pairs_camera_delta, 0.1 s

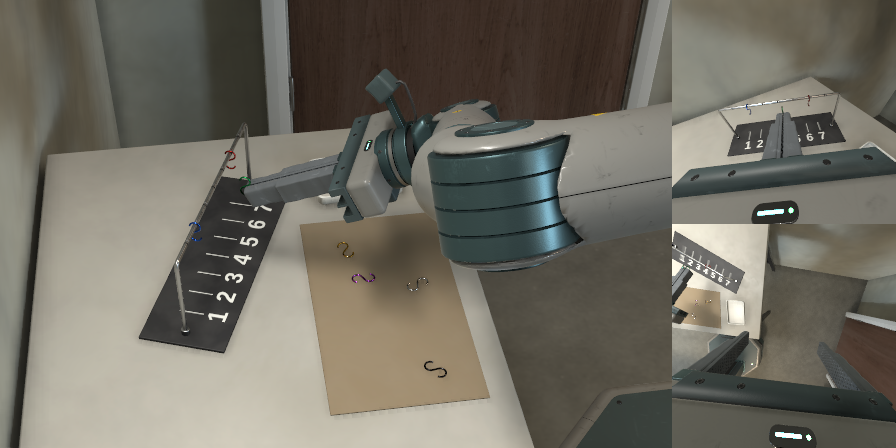R -25 -466 1377, 1 75 67, -13 -66 74, 128. L -87 -37 1271, -87 19 45, 23 -66 72, 1. Camera 927, -1 -74 -67

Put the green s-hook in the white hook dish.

R: position x=+0 y=+0 z=+0 rotation rx=+0.0 ry=-0.1 rz=+0.1 | L: position x=+50 y=-24 z=+21 rotation rx=-2.2 ry=+5.6 rz=-6.2 grip=-1
